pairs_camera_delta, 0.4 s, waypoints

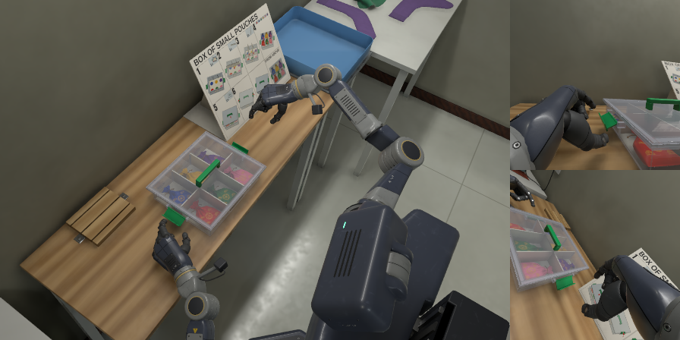R 24 -160 1288, -38 53 76, -93 -18 -33, 36, tips 15 12 125, 15 82 126, 6 44 74, -10 40 66, -21 39 60. L -220 163 1147, -11 -43 90, 72 59 37, 36, tips 15 -12 125, 15 -82 125, 6 -43 74, -10 -40 66, -22 -39 59. Base. Camera 1086, 9 -60 -79

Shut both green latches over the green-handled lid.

R: position x=-20 y=+38 z=+21 rotation rx=-23.3 ry=-2.2 rz=+16.1 grip=+1 thumb thumb_x=+0 thumb_y=+0 thumb_z=+0 index index_x=+0 index_y=+0 index_z=+0 middle middle_x=+0 middle_y=+0 middle_z=-1 ring ring_x=+0 ring_y=+0 ring_z=-1 little little_x=+0 little_y=+0 little_z=+0 | L: position x=+0 y=+0 z=+0 rotation rx=-0.1 ry=+0.0 rz=+0.0 grip=-1 thumb thumb_x=+0 thumb_y=+0 thumb_z=+0 index index_x=+0 index_y=+0 index_z=+1 middle middle_x=+0 middle_y=-1 middle_z=+0 ring ring_x=+0 ring_y=+0 ring_z=+0 little little_x=+0 little_y=+0 little_z=+0 | base forward=+0 left=+0 turn_left=+0.0
